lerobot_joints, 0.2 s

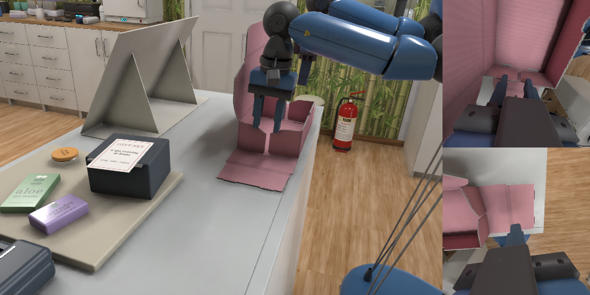R joints -12 7 102 -1 -104 8, 479 -133 100, 8 1 -100, 7 -100 0, 0. L joints -2 12 92 0 -101 -89, 515 196 79, 5 0 -100, -100 3 -5, 37. Torso joints 845. Base. Camera 378 935 381, 28 -85 -44, -94 -33 3
{"right_j1.pos": -12.1, "right_j2.pos": 6.9, "right_j3.pos": 101.8, "right_j4.pos": -0.6, "right_j5.pos": -104.2, "right_j6.pos": 8.0, "right_grip.pos": 0, "left_j1.pos": -2.5, "left_j2.pos": 11.9, "left_j3.pos": 91.6, "left_j4.pos": -0.1, "left_j5.pos": -100.7, "left_j6.pos": -89.1, "left_grip.pos": 39, "t1.pos": 845.0, "forward.pos": 0.0, "left.pos": 0.0, "turn_left.pos": 0.0}

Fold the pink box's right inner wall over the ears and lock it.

{"right_j1.pos": -5.2, "right_j2.pos": 9.8, "right_j3.pos": 94.7, "right_j4.pos": -0.3, "right_j5.pos": -103.6, "right_j6.pos": 0.2, "right_grip.pos": 0, "left_j1.pos": -2.4, "left_j2.pos": 12.3, "left_j3.pos": 88.4, "left_j4.pos": 0.1, "left_j5.pos": -99.2, "left_j6.pos": -89.2, "left_grip.pos": 41, "t1.pos": 844.0, "forward.pos": -0.1, "left.pos": 0.1, "turn_left.pos": 0.0}
